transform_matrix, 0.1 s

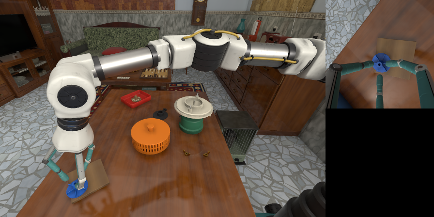R 814 18 62, 26 8 -96, -94 -22 -27, 32, tips 0 -23 199, 20 11 199, -20 11 199. Base. Camera 549 249 470, 4 -83 -56, -100 -5 0
matrix: 0.229 -0.937 0.263 0.814 -0.973 -0.216 0.077 0.018 -0.015 -0.274 -0.962 0.062; gripper: 0.032; thumb: 0.000 -0.023 0.199; index: 0.020 0.011 0.199; middle: -0.020 0.011 0.199
base: 0.000 0.000 0.000

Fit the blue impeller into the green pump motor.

matrix: 0.296 -0.926 0.236 0.823 -0.955 -0.289 0.065 0.020 0.008 -0.244 -0.970 0.047; gripper: 0.025; thumb: 0.000 -0.018 0.199; index: 0.016 0.009 0.199; middle: -0.016 0.009 0.199
